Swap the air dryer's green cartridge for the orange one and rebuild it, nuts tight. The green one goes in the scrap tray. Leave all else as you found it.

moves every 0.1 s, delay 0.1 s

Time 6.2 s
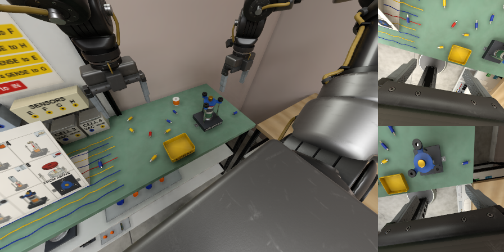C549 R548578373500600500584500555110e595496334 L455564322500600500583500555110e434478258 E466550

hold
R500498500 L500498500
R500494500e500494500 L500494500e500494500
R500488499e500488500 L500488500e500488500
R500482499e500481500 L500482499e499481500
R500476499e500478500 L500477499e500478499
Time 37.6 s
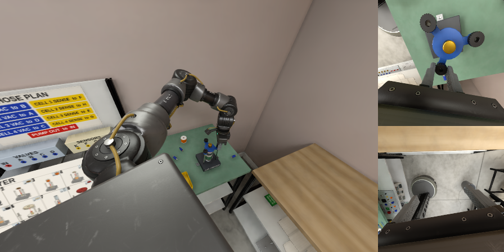C541 R643581182500600500555500417110e604499134 L546653377500600500498500600026e493554377 E556541

L500500499500435500500
L500500499500435500500e498507500
L500500499500435500500
L500500499500435500500
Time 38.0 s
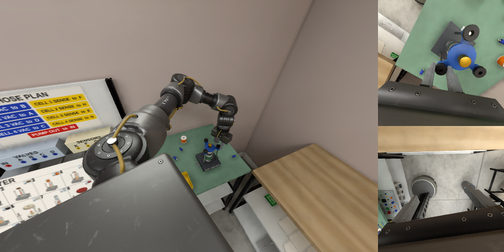C541 R643581182500600500555500417110e604499134 L547654377500600500422500563026e492558377 E556541

L500500499500436499500
L500500499500436499500
L500500499500436500500e500502500
L501500499500436500500e502498500
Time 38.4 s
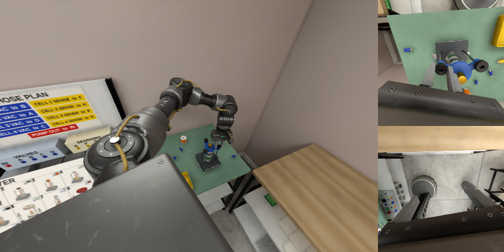C541 R643582182500600500555500417110e604499134 L546654377500600500400500491026e490562377 E556541

L501500499500436500500
L501500499500435500500e501498500
L501500499500435500500
L501500499501435500500e499497499
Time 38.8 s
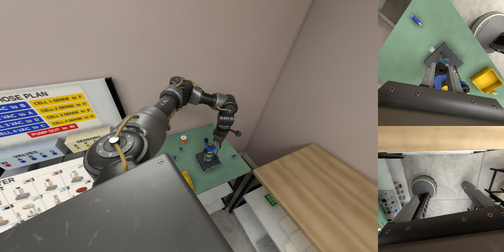C541 R643581182500600500555500417110e604498134 L546653377500600500451500413026e491561377 E556541

L501500499501435500500e501500500
L501500499501435500500
L501500499501435500500e501500500
L501500500500439500510
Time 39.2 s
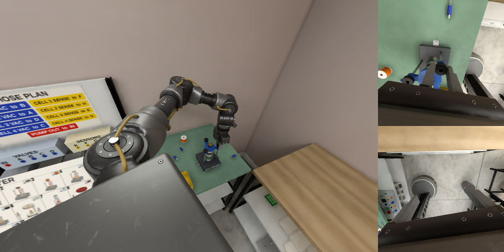C541 R643580181500600500555500417110e604498134 L546652377500600500536500407026e491561377 E556541

L501500500500460500500e502498500
L501500500500482500500
hold
L500499500500504500500
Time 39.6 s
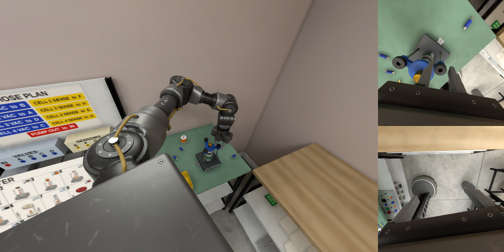C541 R643580182500600500555500417110e603498135 L547652377500600500575500433036e491560378 E556541

L499500500500525500500
L499500500500547500500
L500500500500561500500e503491499
L500499500500564500500
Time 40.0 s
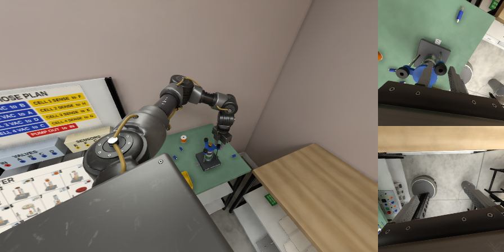C541 R643580182500600500555500417110e603498134 L547652377500600500542500409036e491560377 E556541

L500500500500565500500
L500501500500565500500e504492500
L500500500500564500500
L500499500500564499500e503487499
